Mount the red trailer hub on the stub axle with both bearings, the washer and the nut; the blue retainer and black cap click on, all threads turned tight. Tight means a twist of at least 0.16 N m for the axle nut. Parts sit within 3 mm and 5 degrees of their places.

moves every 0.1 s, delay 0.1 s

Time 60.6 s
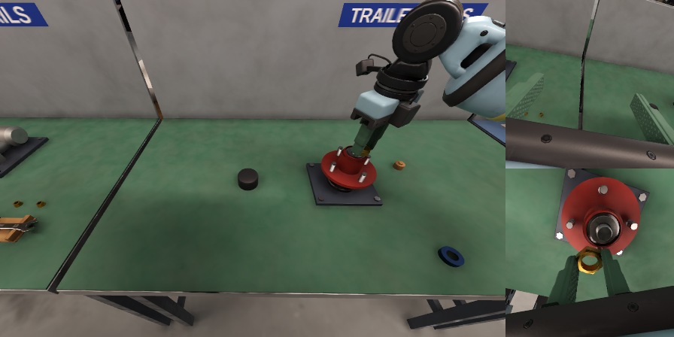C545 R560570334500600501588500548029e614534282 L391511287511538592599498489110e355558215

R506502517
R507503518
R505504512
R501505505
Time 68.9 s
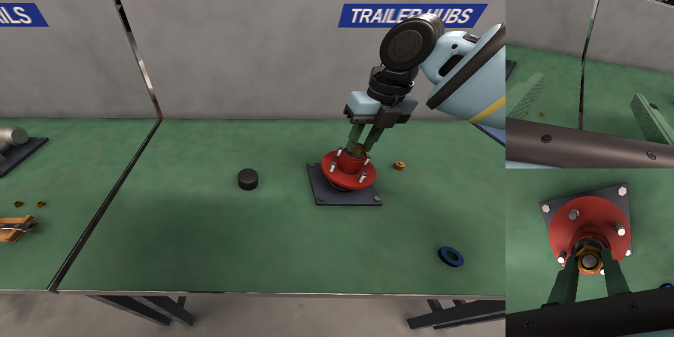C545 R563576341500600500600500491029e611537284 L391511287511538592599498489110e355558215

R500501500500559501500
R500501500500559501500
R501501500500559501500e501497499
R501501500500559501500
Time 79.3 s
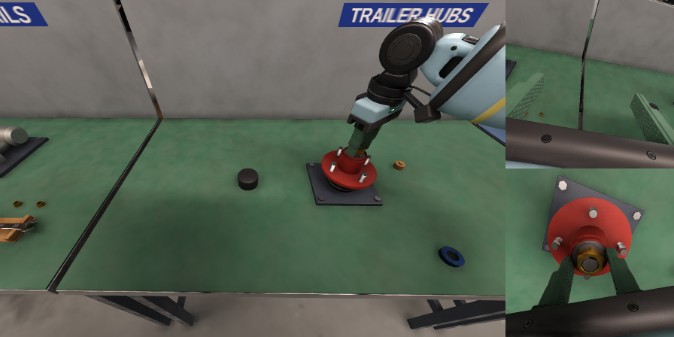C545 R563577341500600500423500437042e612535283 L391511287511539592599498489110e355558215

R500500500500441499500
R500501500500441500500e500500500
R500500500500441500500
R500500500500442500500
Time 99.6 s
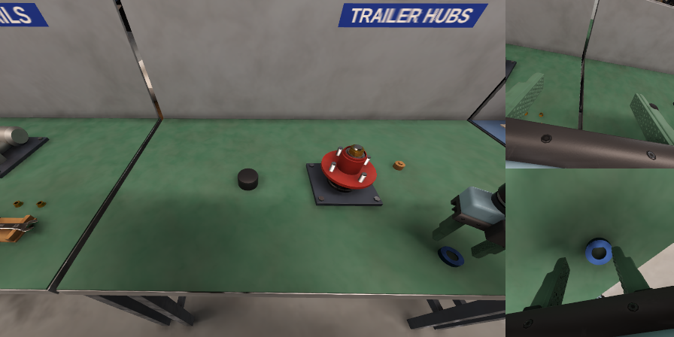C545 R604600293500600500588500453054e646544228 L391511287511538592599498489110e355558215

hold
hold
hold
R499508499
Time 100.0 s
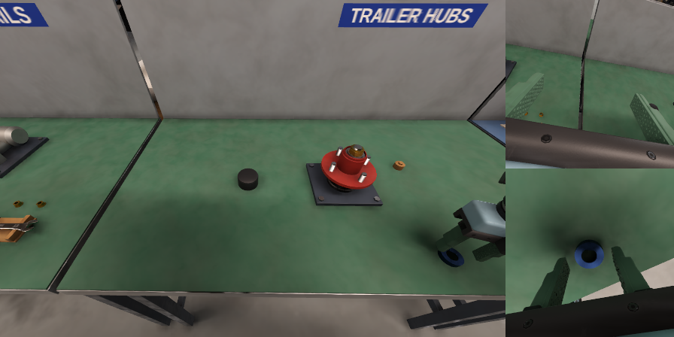C545 R605602291500600500596500470054e646544225 L391511287511538592599498489110e355558215

R498515498
R498515498
R499509500
R500505500
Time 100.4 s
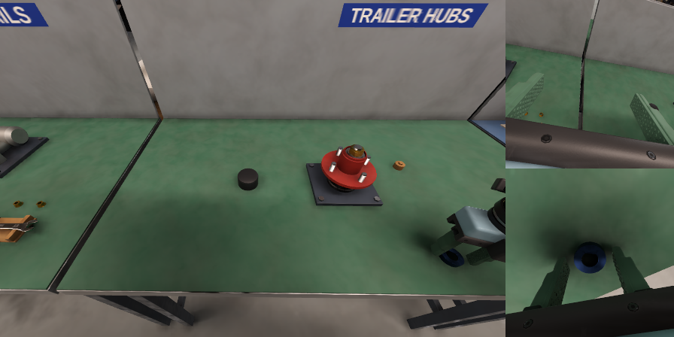C545 R605606290500600500595500470054e646545226 L391511287511538592599498489110e355558215

hold
hold
R500499500500500500460
R500499500500500500460
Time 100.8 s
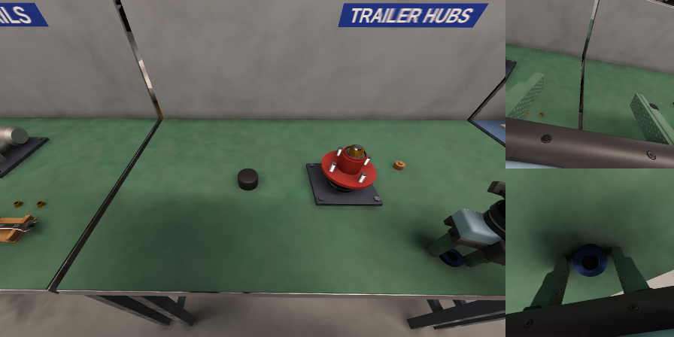C545 R605608290500600500595500470054e646545226 L391511287511538592599498489110e355558215

R500500500500500500460
R500500500500500500490
R500500500500500500490
R500500501500500500490
hold
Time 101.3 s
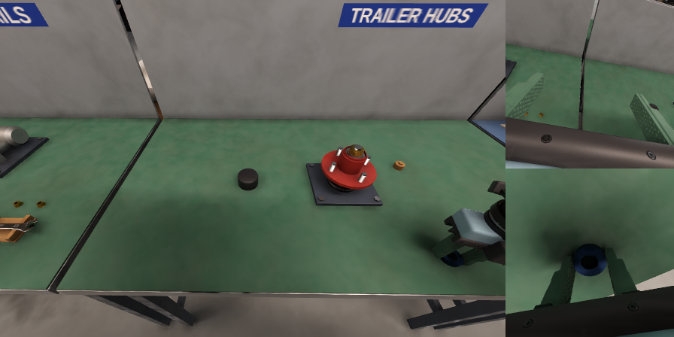C545 R605607290500600500595500470038e646545226 L391511287511538592599498489110e355558215

R500500500
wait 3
R500495500
R499489501500501500500
R496481506500507500500
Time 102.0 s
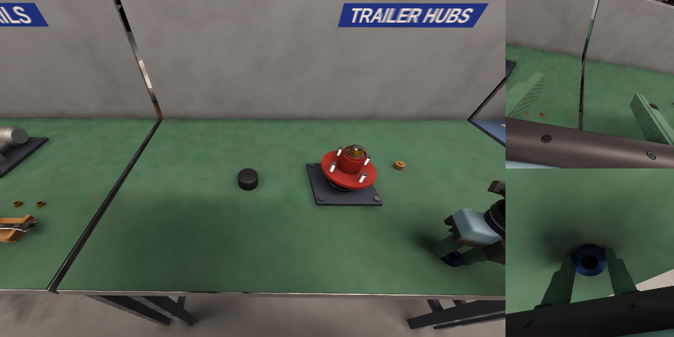C545 R605607290500600500595500470038e646545226 L391511287511538592599498489110e355558215

R492477512499515500500
R486475522499528500500e496496530
R480476531500538501500
R478475535500542500500
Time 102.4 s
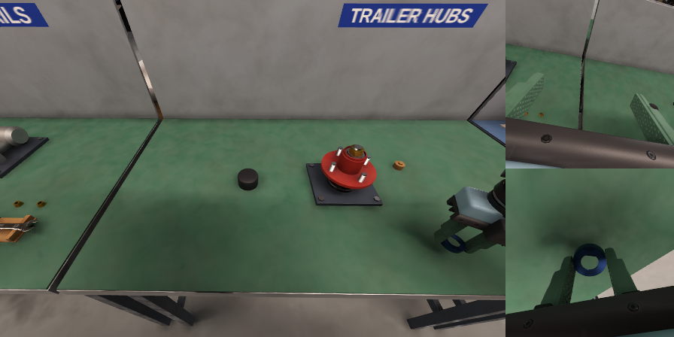C545 R601598296500600499586500449038e645544233 L391511287511538592599498489110e355558215

R477476534500544500500
R477475534500544501500
R478476534500544501500e481490540
R478476534500544500500e480487537
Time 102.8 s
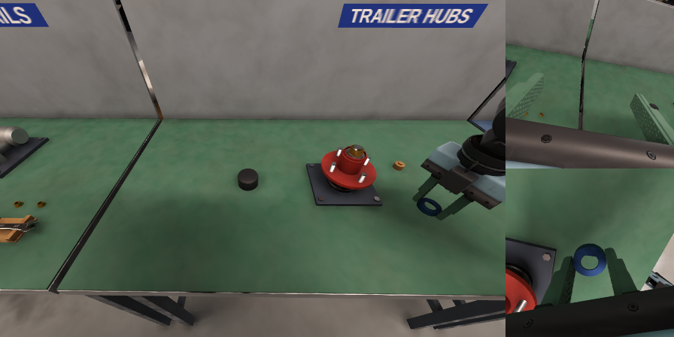C545 R592587311500600499538499408038e639543251 L391511287511539592599498489110e355558215

R478475534501544500500
R478476534501544500500
R478477535500544500500
R477481536500544501500
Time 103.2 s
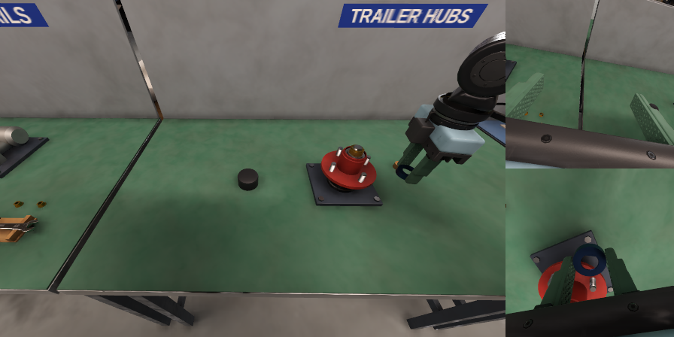C545 R582577325500600500474500403038e629538267 L391511287511539592599498489110e355558215

R476486537500544501500e469487530
R476492536500541500500
R478497534501538500500
R483500526501529500500
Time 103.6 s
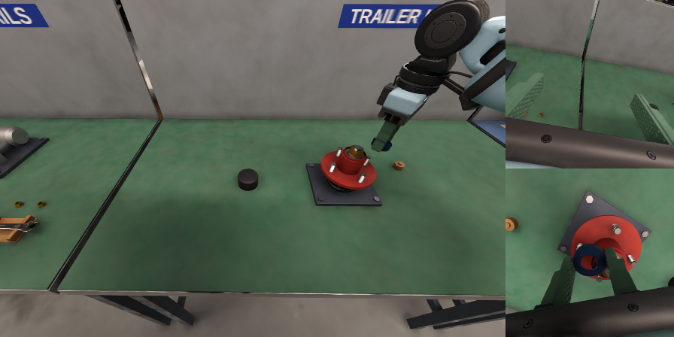C545 R572571341500600499422499438038e615533280 L391511287511538592599498489110e355559215

R490500516501518500500
R496500507500508500500
R499500502
hold
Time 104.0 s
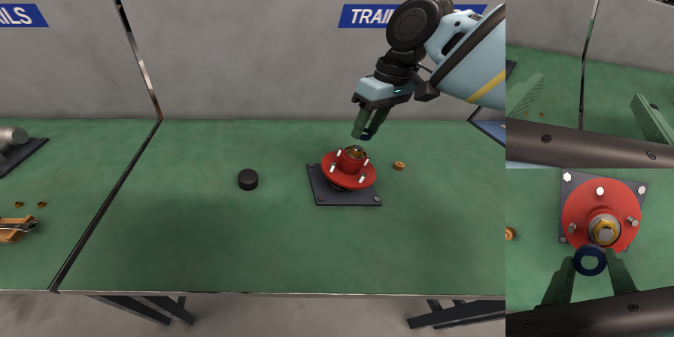C545 R567571349500600499407500464038e608533286 L391511287511539592599498489110e355559215

R500501500501500500500
hold
hold
R497500494
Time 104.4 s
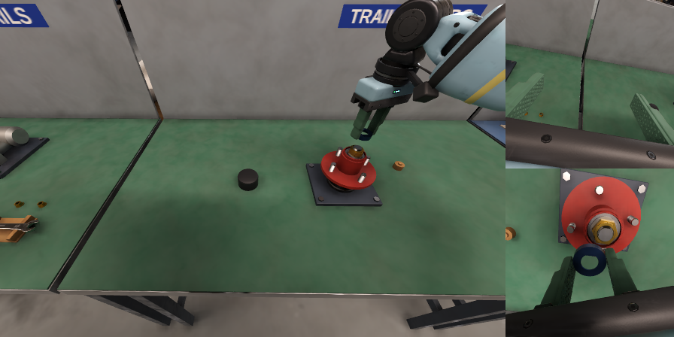C545 R567571349500600500407500464038e608533286 L391511287511538592599498489110e355559215

R493501488500501500500
R491502483
R491504482499501500500
R494506488
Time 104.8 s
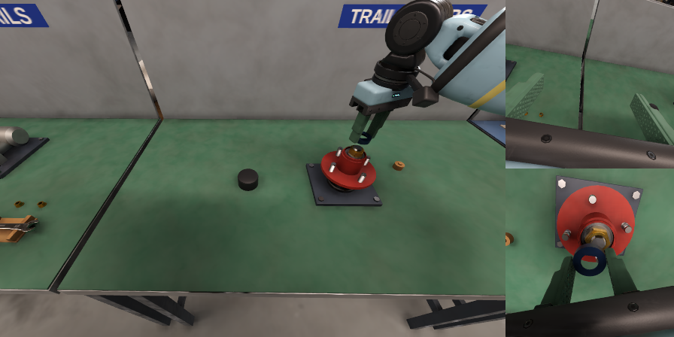C545 R565571345500600501406500465038e610533285 L391511287511538592599498489110e355559215

R498507496
R500507500500500501500
R500507500e502500499
R500506500
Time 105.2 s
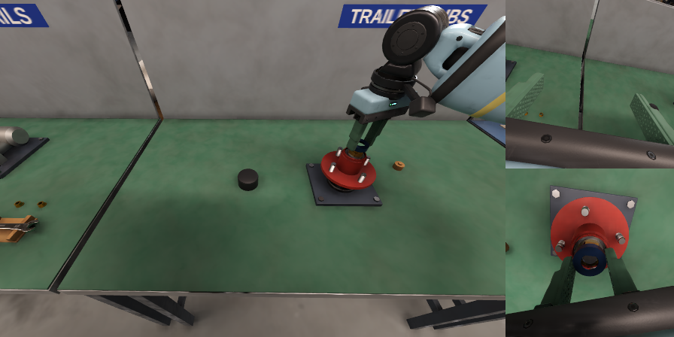C545 R563574342500600500406500466038e611535284 L391511287511538592599498489110e355559215

R500505500
R500504500
R500504500
hold
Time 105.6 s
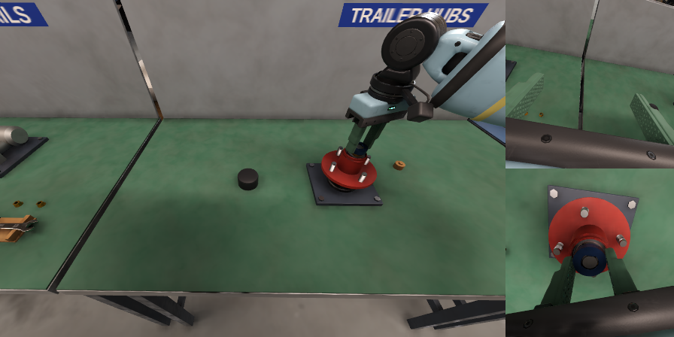C545 R563576341499600500406499466038e612535283 L391511287511538592599498489110e355558215

hold
R500500500500500500510
R500500500500500500509
hold
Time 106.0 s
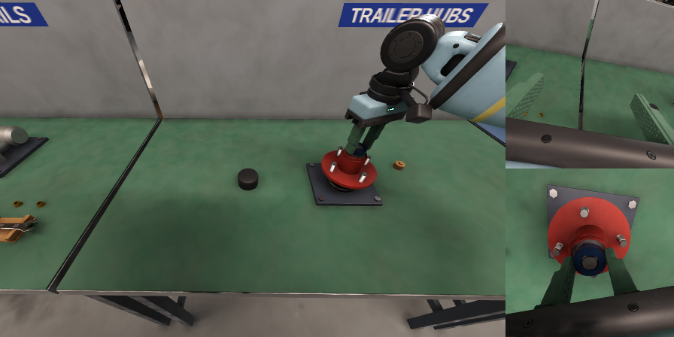C545 R563576341500600500406500466041e612535283 L391511287511538592599498489110e355558215

hold
hold
R500497500
R500493500
R500491500
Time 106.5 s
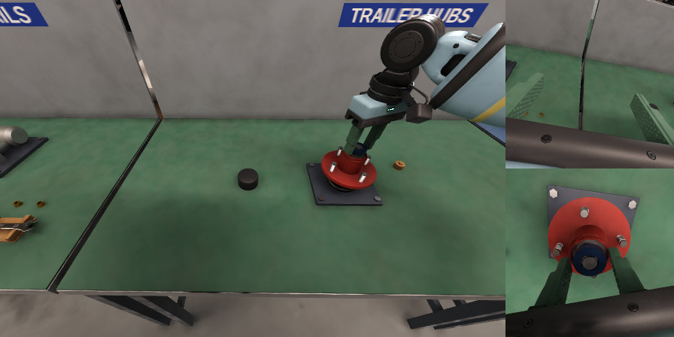C545 R563576341500600500406500466047e612535283 L391511287511538592599498489110e355558215

R500493500
R500496500
hold
hold
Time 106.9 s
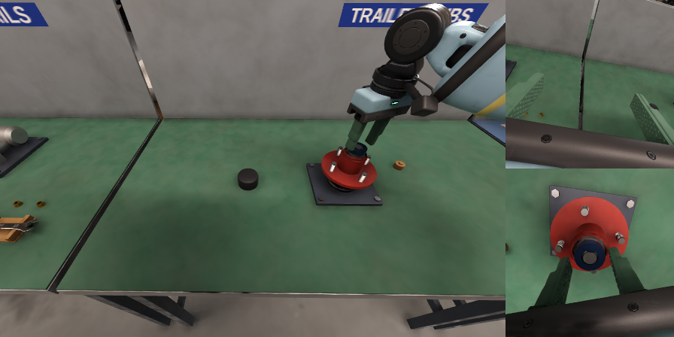C545 R563573341499600500406499466047e611534283 L391511287511538592599498489110e355558215

R500500500500500500476
hold
hold
hold
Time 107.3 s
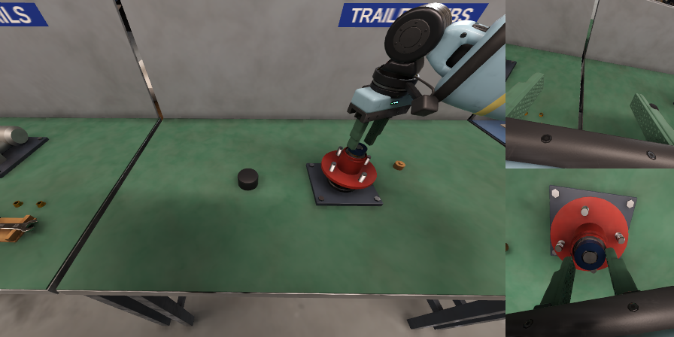C545 R563573341499600500406499466032e611534283 L391511287511538592599498489110e355558215

hold
R500501500
R500503500
R500506500
R500508500
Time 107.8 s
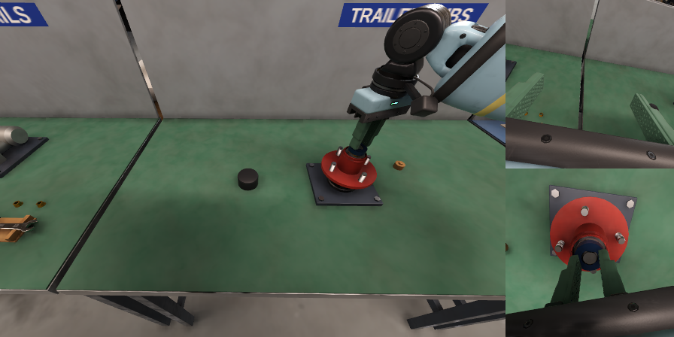C545 R563573341499600500406499466023e611534283 L391511287511538592599498489110e355558215

R500509500
R500512500
R500514500
R500514500
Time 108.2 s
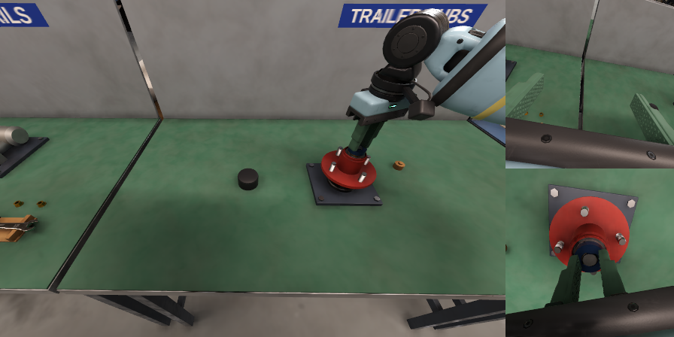C545 R563574342499600501406500466023e612535284 L391511287511538592599498489110e355558215

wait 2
R500510500
R501505500
R500501500
R500497500499500500526
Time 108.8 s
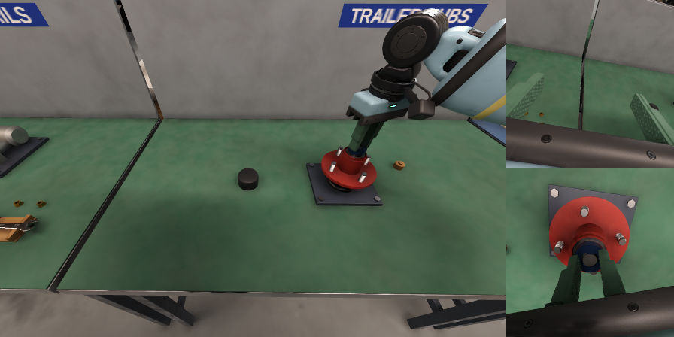C545 R563574342500600500406500466023e612535284 L391511287511538592599498489110e355558215

R500496500500500500500
R500497500
hold
hold
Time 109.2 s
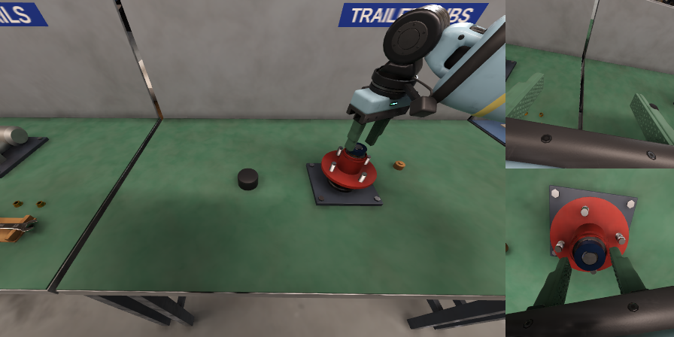C545 R563573341500600500406500466049e611534284 L391511287511538592599498489110e355558215

R500503500
R500505500
R500507500
R500507500
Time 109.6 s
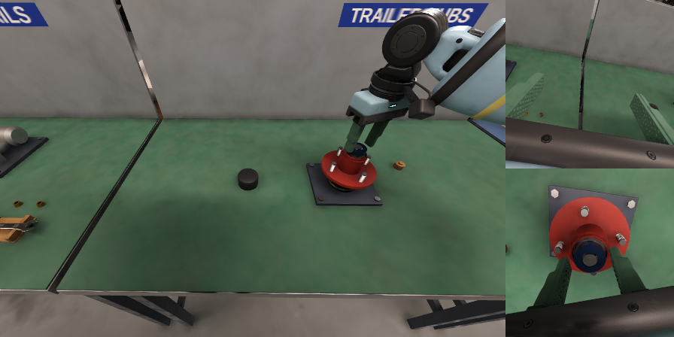C545 R563575341500600500406500466049e611535284 L391511287511538592599498489110e355558215

hold
hold
R500500500500500500460
R500500500500500500460
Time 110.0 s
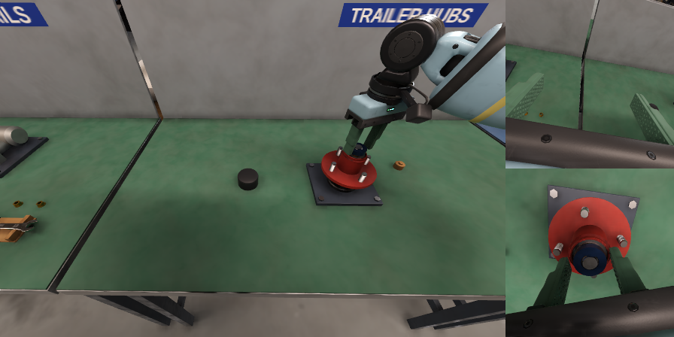C545 R563576341500600500406500466049e612536284 L391511287511538592599498489110e355558215

R500500500500500500460
R500500500500500500490
R500500500500500500490
R500500500500500500490
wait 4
R500498500
R500496500
hold
hold
R500496500500500500512
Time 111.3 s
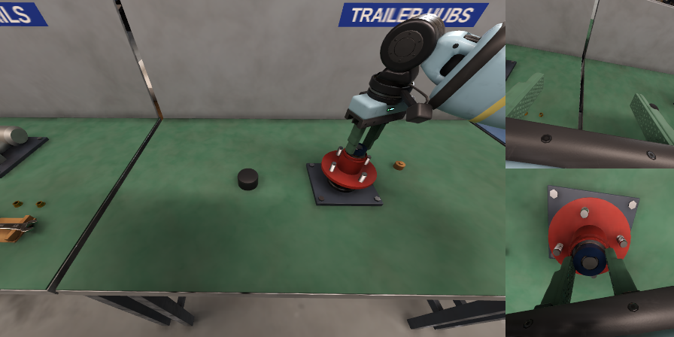C545 R563576341500600500406500466038e612536283 L391511287511539592599498489110e355558215

hold
R500498500
hold
hold
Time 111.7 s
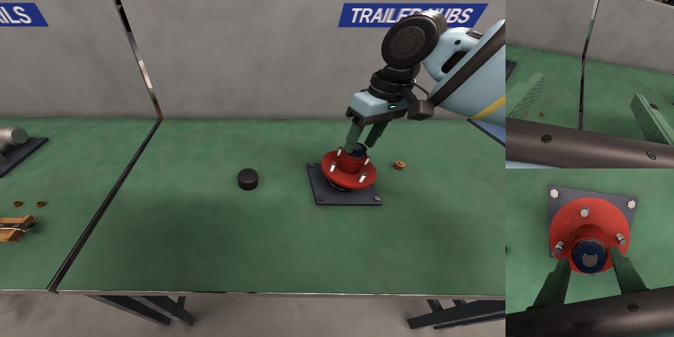C545 R563575342500600500406500466050e611535284 L391511287511538592599498489110e355558215

hold
hold
R500491500e499492500
R498482500501498500503
R491482500504488499500
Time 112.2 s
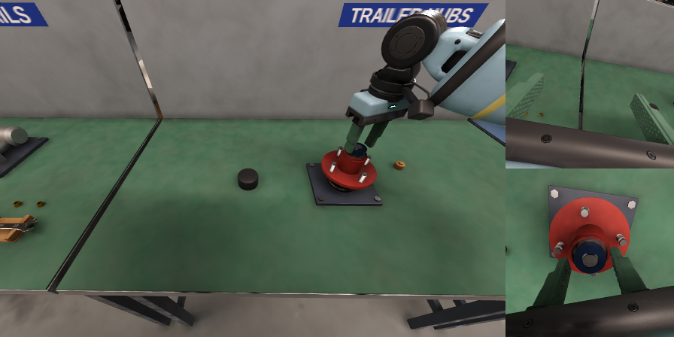C545 R563573341500600499406500466050e611534283 L391510287511539592599498489110e355558215

R482489500507476499503
R475496501510467498500
R470501502512462497503
R469505501512459495500e494501504
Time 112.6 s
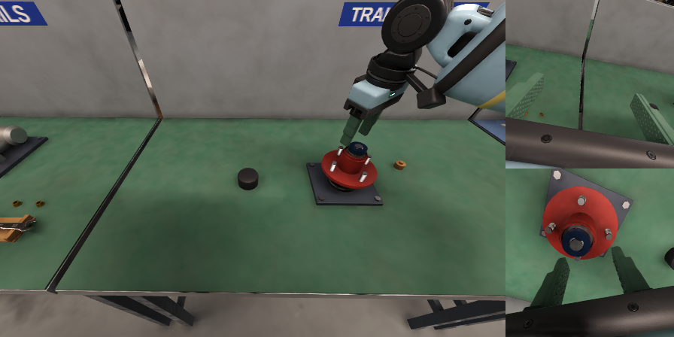C545 R556568342500600509421505439054e610531284 L391510287511538592599498489110e355557215

R469507501512459494500e494501504
R469509502513460493500e496503503
R470512501514460492505e496504503
R470512501514460491500
